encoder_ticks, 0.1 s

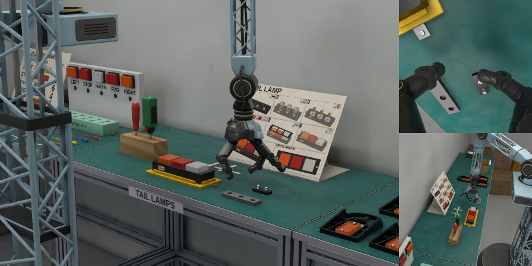R joints 35 70 0 108 23 2 -32, 499 -314 51, 0 0 -100, 90 -45 0, 50, tips 0 -45 172, 30 124 157, 0 28 160, -30 122 159. Torso joints 772. Camera -1049 -1587 669, 71 67 -24, 69 -73 0
2448,2850,2043,3278,2307,2066,1688,50,0,-45,172,30,124,157,0,28,160,-30,122,159,772

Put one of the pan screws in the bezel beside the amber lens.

2461,2862,2030,3236,2310,2098,1697,34,0,-35,158,30,124,157,0,21,160,-30,125,156,772
